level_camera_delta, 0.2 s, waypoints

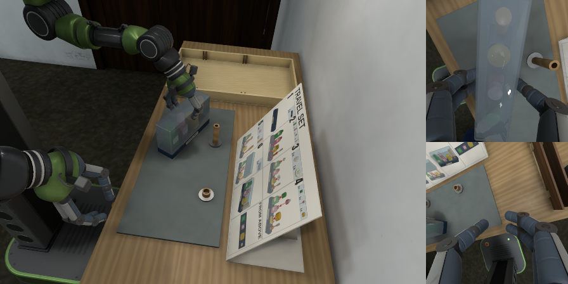R -198 507 306, 42 91 6, -34 21 -92, 26, tips 0 -22 146, 12 21 147, -12 21 146. L -63 591 704, 6 99 13, 84 2 -54, 53, tips 0 35 145, 12 -36 146, -12 -35 146. Base. Camera 713, 3 72 70, 100 -5 0

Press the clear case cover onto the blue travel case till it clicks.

R500500500500500500499t500500500i500500500m500499500 L498512501500500500485t500471490i500526494m500526494 B500500500
